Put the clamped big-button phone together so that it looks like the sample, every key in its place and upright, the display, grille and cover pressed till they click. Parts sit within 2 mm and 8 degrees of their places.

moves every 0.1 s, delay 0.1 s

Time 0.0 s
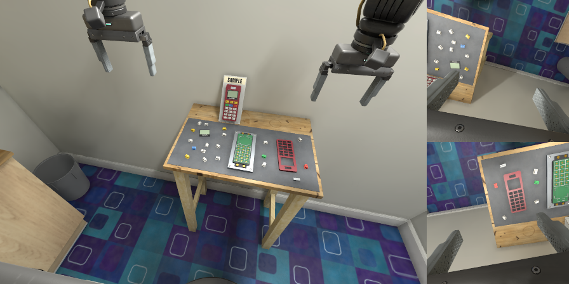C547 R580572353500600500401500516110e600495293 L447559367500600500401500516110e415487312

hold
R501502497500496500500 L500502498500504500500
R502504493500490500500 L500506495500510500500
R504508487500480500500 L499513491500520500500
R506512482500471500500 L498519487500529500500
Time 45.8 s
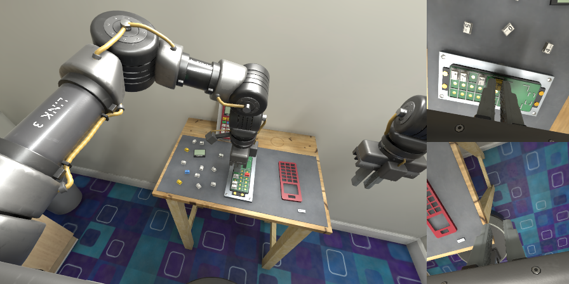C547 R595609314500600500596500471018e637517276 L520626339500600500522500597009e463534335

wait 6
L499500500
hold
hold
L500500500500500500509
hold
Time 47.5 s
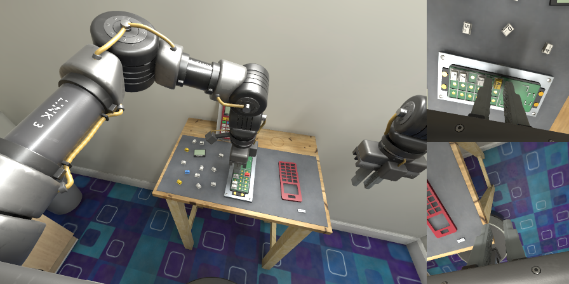C547 R595609314500600500596500471018e637517276 L520626339500600500522500597018e463533335

L481488510500504500500
L468491518500508500500
L455496525500511500500
L445499532500513500500
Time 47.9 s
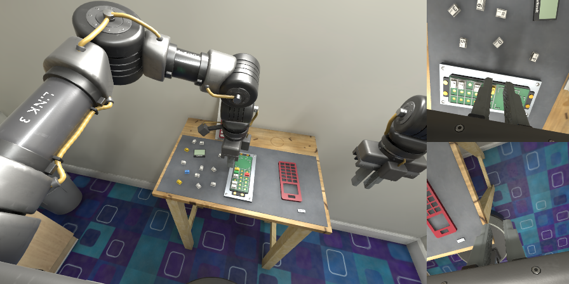C547 R595609314500600500596500471018e637517276 L513622343500600500528500596018e456531336

L441501534500514500500e451494503
L444507531500514500500e457497501
L450513528500512500500
L460517522500509500500
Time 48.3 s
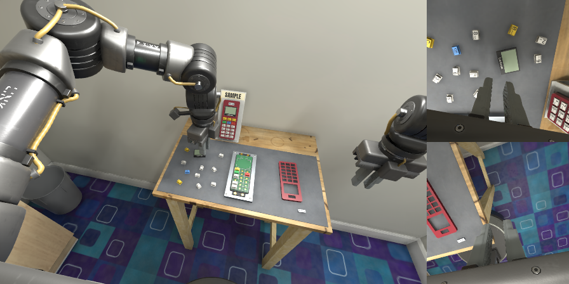C547 R595609314500600500596500471018e638517276 L491623355500600500546500589018e437529337

L469516518500507500500
L480512511500505500500
L488506507500503501500
L494502503
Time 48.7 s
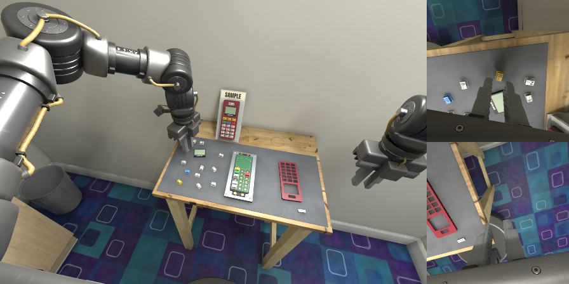C547 R595609314500600500596500471018e638517275 L477629363501600499555500583018e428532337

hold
L500500500
hold
hold
L501503500
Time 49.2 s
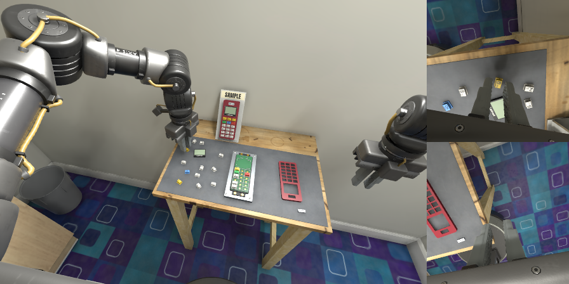C547 R595609314500600500596500471018e637517276 L476630364500600500556501583018e428532338

L501505500500499500500
L501506500
L500504500
L500503500
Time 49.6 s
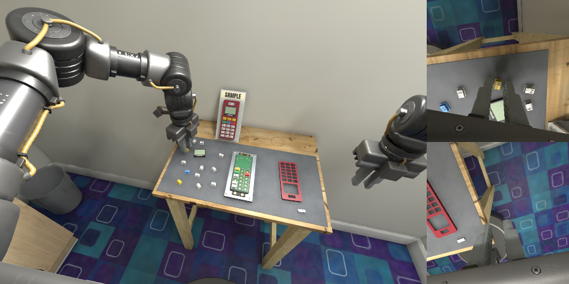C547 R595609314500600500596500471018e637517276 L476632364500600499555501583018e428534338

hold
hold
L500500500500500500491
hold
hold
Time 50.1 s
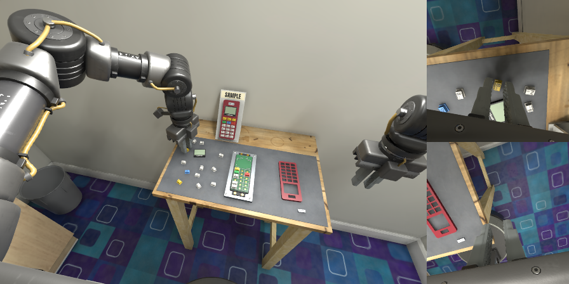C547 R595609314500600500596500471018e637517276 L476632364500600500555501583011e428534338

hold
L500499499
L500496499
L501492499
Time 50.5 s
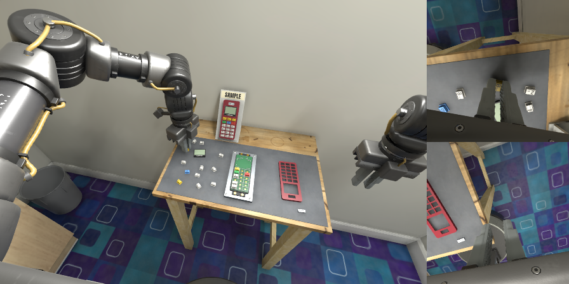C547 R595609314500600500596500471018e637517276 L476632364500600499555501583009e428534338

L507486496500498500500
L515481492500496500500
L528480485501494500500
L538485479500492500500e526490499
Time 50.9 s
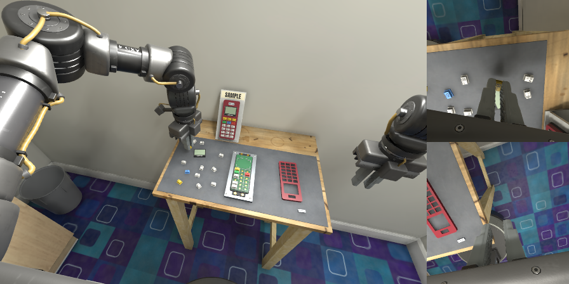C547 R595608314500600500596500471018e637517276 L482625361500600500551500586009e431530337

L546492475500491500500
L551497473500489500500
L553500471500489500500
L552500471500489500500
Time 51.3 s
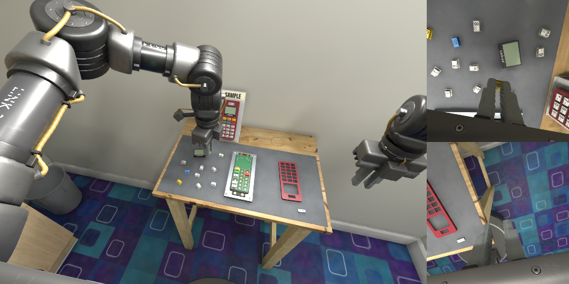C547 R595609314500600500596500471018e637517276 L502623350500600500538500592009e447530337

L547500474500490499500
L542500477500491499500e538503493
L533502481499493500500
L525503486500494500500
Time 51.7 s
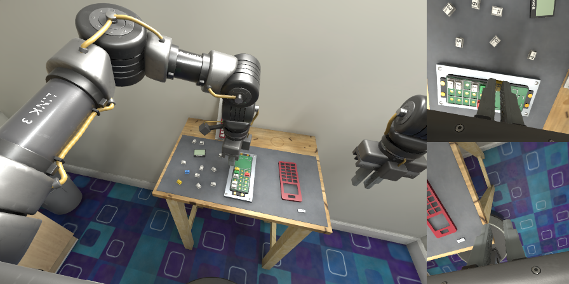C547 R595609314500600500596500471018e637517276 L517623341500600500527500596009e459532335

L517503491500496500500
L510503495500498499500
L504504497
L501506499
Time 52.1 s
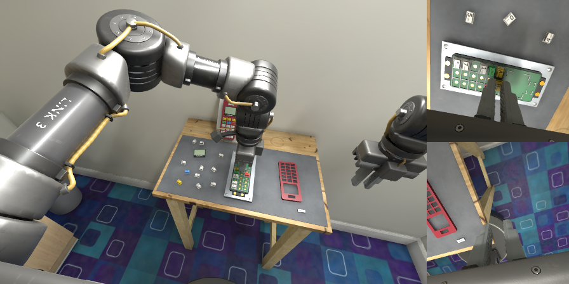C547 R595609314500600500596500471018e637517276 L523625338500600500522500597009e466534334

L500505500500500500500
L500504500
hold
hold
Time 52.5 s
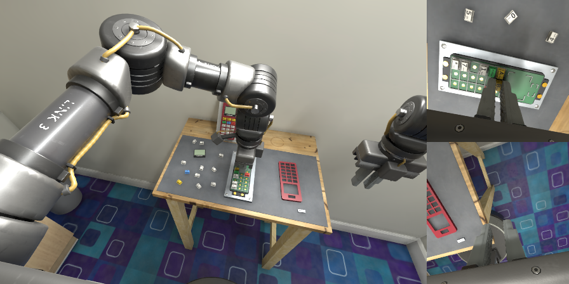C547 R595609314500600500596500471018e637517276 L523627338500600500522500597009e467535334

L500500500
hold
hold
L499500500
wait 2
L500500500500500500509
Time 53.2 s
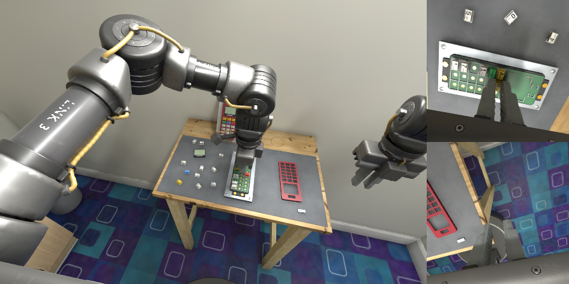C547 R595609314500600500596500471018e637517276 L523627338500600500522500597009e467535334

hold
hold
hold
hold
L500497500
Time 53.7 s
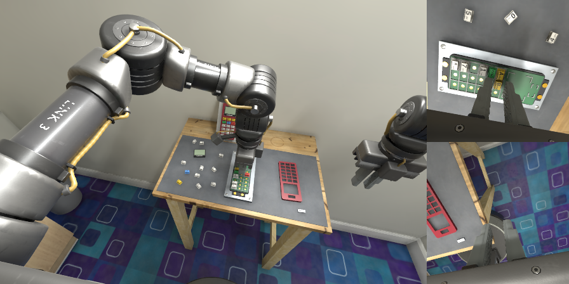C547 R595609314500600500596500471018e637517276 L523627338500600500522500597018e467535334

L498493500
L490489498500502500500
L478488496500505500500
L462491494500509500500
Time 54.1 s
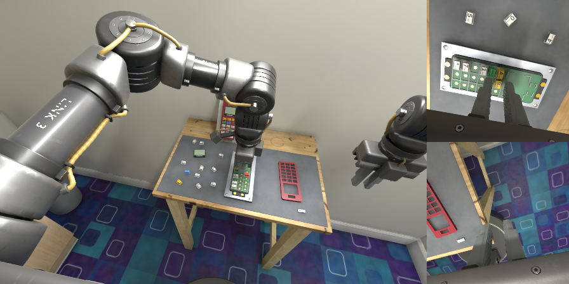C547 R595609314500600500596500471018e637517276 L521624337500600500524500597018e462532335

L448496493500511500500e451489508
L437500491500514500500
L432501489500516500500
L435506489499515501500
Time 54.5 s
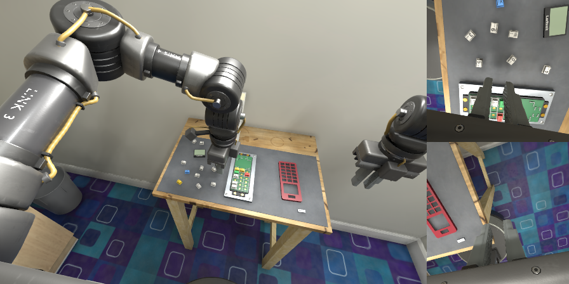C547 R595609314500600500596500471018e637517276 L503622335501600500537499593018e447529337

L442513491499513501500
L454517493499511501500
L465517494500508500500e469509498
L477512496500505500500
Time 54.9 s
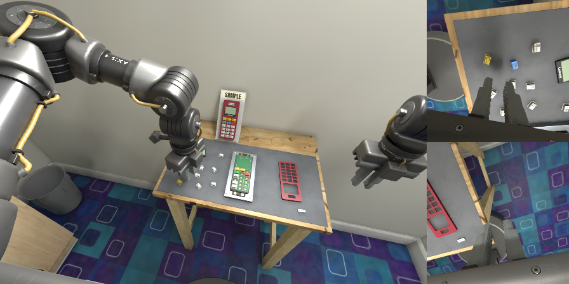C547 R595609314500600500596500471018e638517276 L480626331500600500554500584018e425532337

L487507497500503500500
L494502499
hold
L499500500
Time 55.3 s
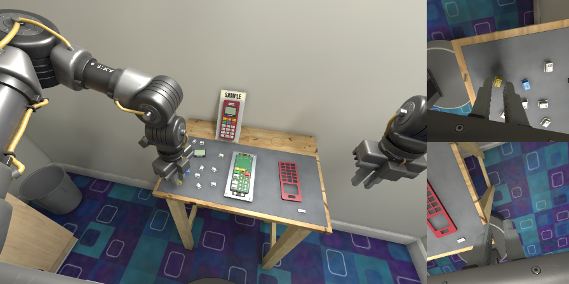C547 R595609314500600500596500471018e637517276 L473630330500600500558500581018e419533337

hold
hold
L500502500500501500500
L501505500
L501506500
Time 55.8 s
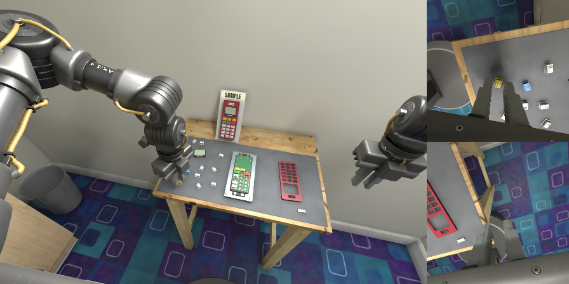C547 R595609314500600500596500471018e637517276 L473631330500600500559500581018e419534337

L500504500
L500502500
L500501500
hold
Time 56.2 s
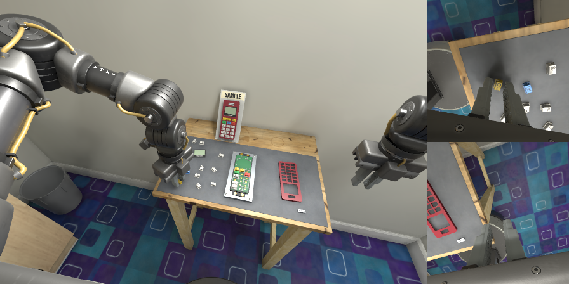C547 R595609314500600500596500471018e637517276 L473632330500600500559500581018e419535337

L500500500500500500491
hold
hold
hold
hold
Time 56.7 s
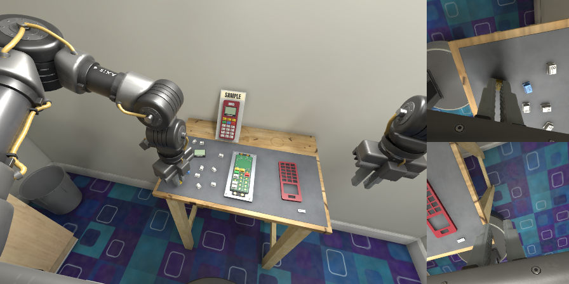C547 R595609314500600500596500471018e637517276 L473632330500600500559500581009e420535337

L500497500
L501492500
L508485501500498500500
L517480502500496500500
L531481504500493500500
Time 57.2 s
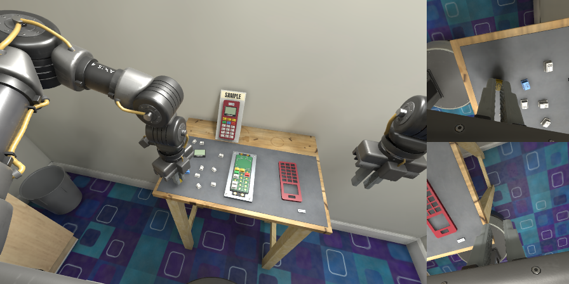C547 R595609314500600500596500471018e638517276 L475628330500600500558500582009e422532337

L543486505500491501500
L554492506500489501500e553493502
L559497507500488500500
L561499508500487499500
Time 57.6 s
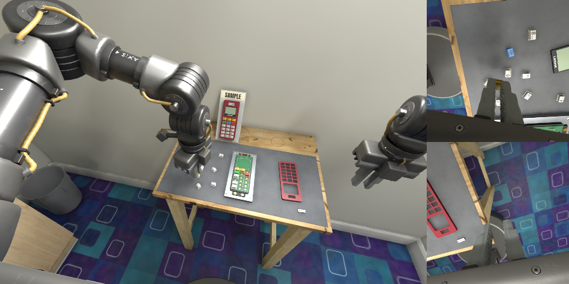C547 R595609314500600500596500471018e637517276 L493623333500600500547500588009e441529337

L559500507500487499500
L554500507500488500500
L548500506501490500500
L538502504501492500500
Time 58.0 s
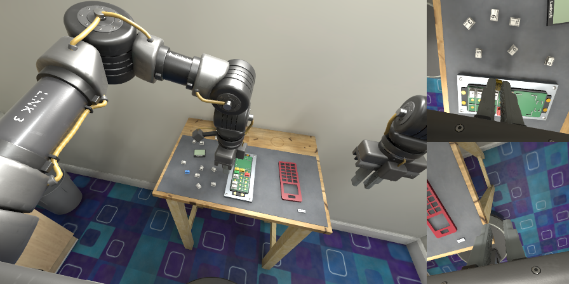C547 R595609314500600500596500471018e637517276 L516623335500600499531501595009e462532335

L529503503501494499500
L518503503500495499500
L511503502
L505505501
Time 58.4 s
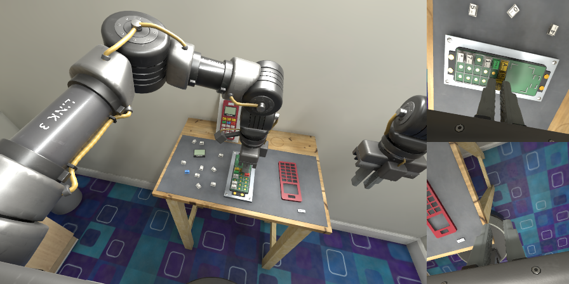C547 R595609314500600500596500471018e637517276 L526624337500600500523500597009e469534333

L502506500
L500505500
L499504500e502499499
hold
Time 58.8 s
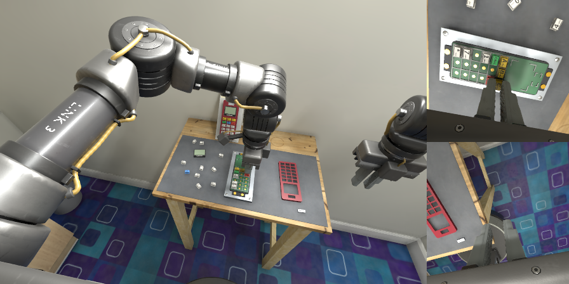C547 R595609314500600500596500471018e637517276 L528626337500600500522500597009e471535332

L500501500
hold
hold
hold
L500500500500499500509
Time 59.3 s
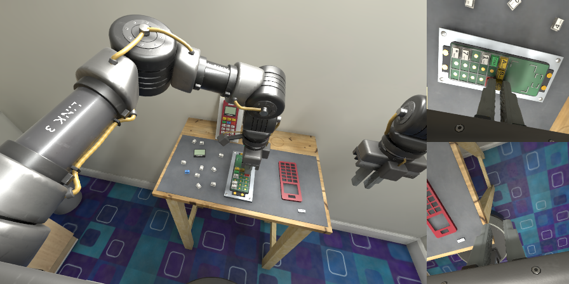C547 R595609314500600500596500471018e637517276 L528626337500600500522500597009e471535332

hold
hold
hold
L499498499
L499495499
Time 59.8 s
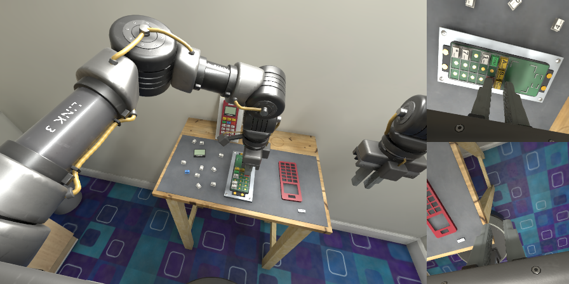C547 R595609314500600500596500471018e637517276 L528626337500600500522500598018e471535332

L495491500
L486488501500499500500
L472489502500497500500e473485506
L456494503500495500500e461483508
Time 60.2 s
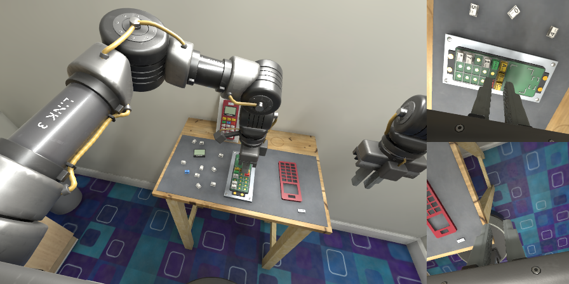C547 R595609314500600500596500471018e637517276 L522622337500600500520500598018e465531334

L443498503500493500500e447488510
L435499504500492500500e439494509
L434503503500492500500e438498506
L439510503499493500500
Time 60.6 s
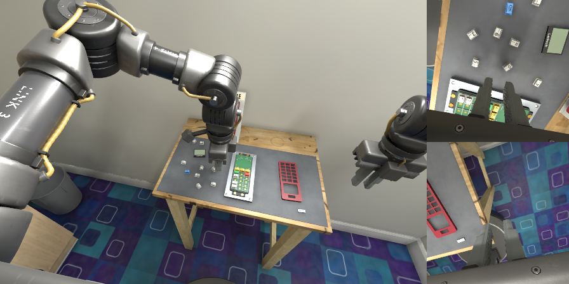C547 R595609314500600500596500471018e637517276 L498622339501600501510499600018e442528337

L450516502499494501500
L461517502500495501500
L472514501500497501500
L482509501500498500500
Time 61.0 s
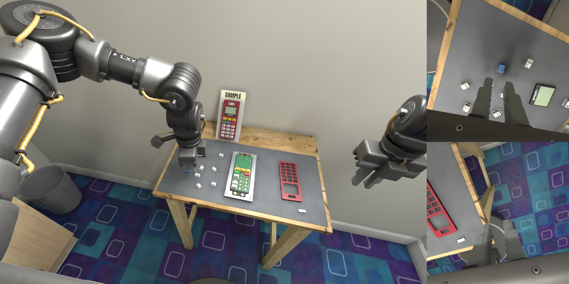C547 R595608314500600500596500471018e637517275 L481628339500600500503500600018e427532337

L490504501
hold
L499501500
hold
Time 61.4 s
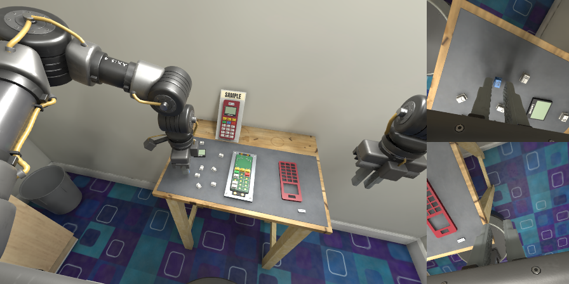C547 R595608314500600500596500471018e637517276 L479630340500600500502500600018e424533337

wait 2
L501502500
L501505500
L500506500
L500504500
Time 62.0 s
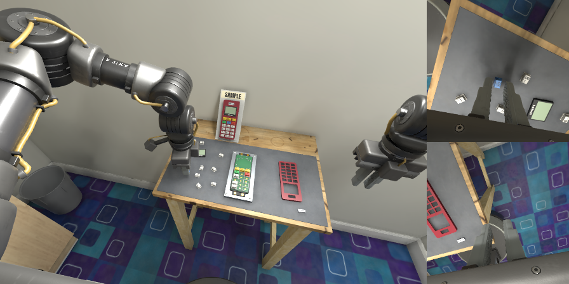C547 R595609314500600500596500471018e637517276 L479631340500600500502500600018e424534338

L500502500
L500501499500500500491
hold
hold
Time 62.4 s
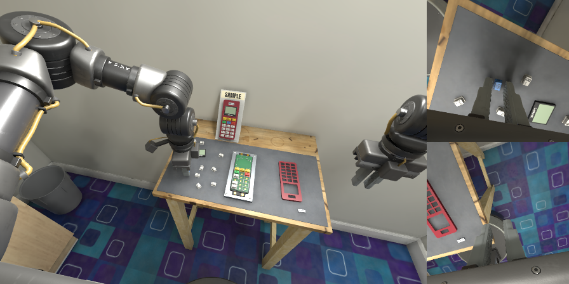C547 R595608314500600500596500471018e637517276 L479632340500600500502500600018e425535338

hold
L500499500500500500497
L500496500
L501492500
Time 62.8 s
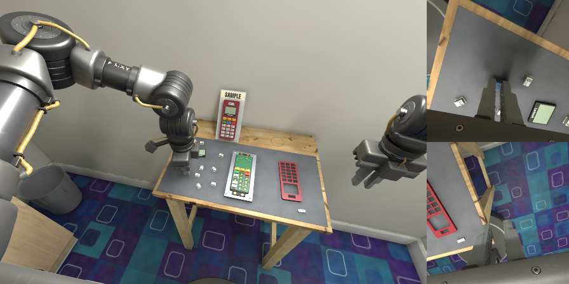C547 R595608314500600500596500471018e637517276 L479632339500600500502500600008e425534338

L508485499500501500500
L519480498500502500500
L533481497500504500500e530486500
L545486495500506500500e544487499
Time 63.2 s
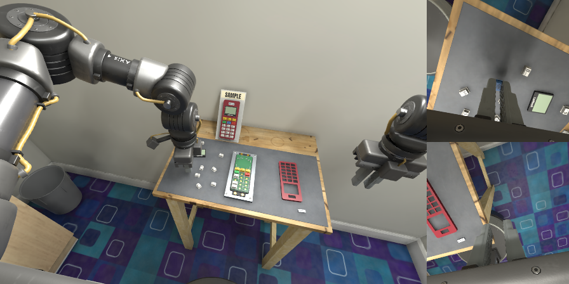C547 R595608314500600500596500471018e638517276 L482627339500600500503500600008e427531337

L556493494500507500500
L560497493500508500500
L557499493500508500500
L550500494500507500500
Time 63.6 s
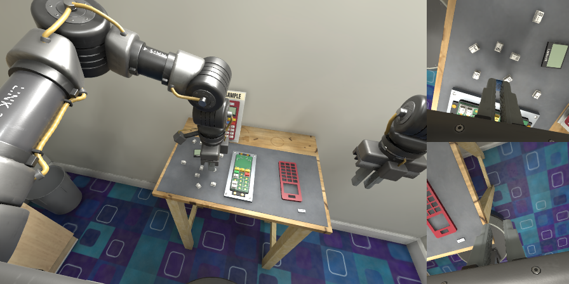C547 R595609314500600500596500471018e637517276 L505623337500600500514500599008e452529336

L540502495500505500500
L530503496500504499500
L520503498
L512503499501502499500
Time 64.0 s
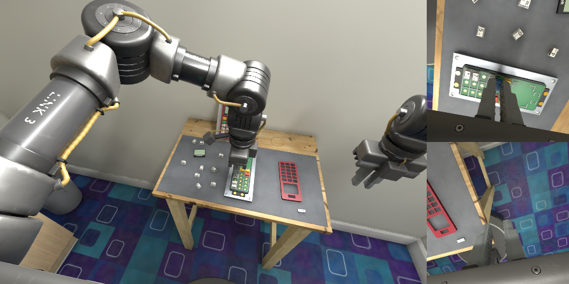C547 R595609314500600500596500471018e637517276 L520624335500600499521501598008e465531334

L506504500501501500500
L502506500
L500505500
L499504500
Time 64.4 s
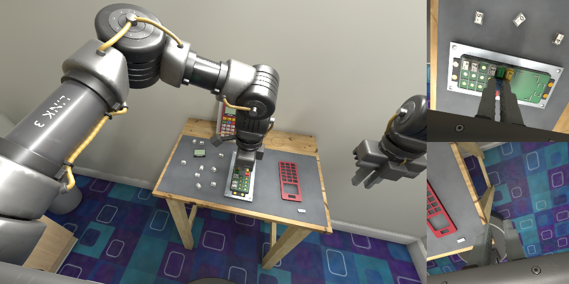C547 R595608314500600500596500471018e637517276 L523625335500600500522500598008e467532333

hold
hold
L500500500
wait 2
L500500499500500500510
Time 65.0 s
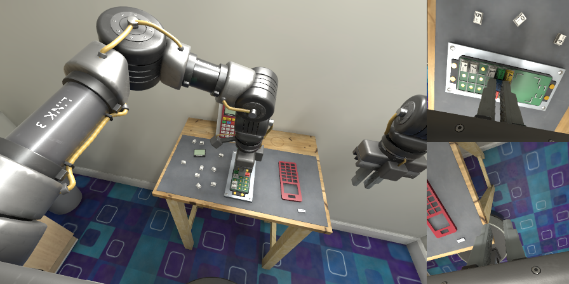C547 R595609314500600500596500471018e637517276 L523626335500600500522500598008e467532333

hold
L500500500
hold
hold
hold
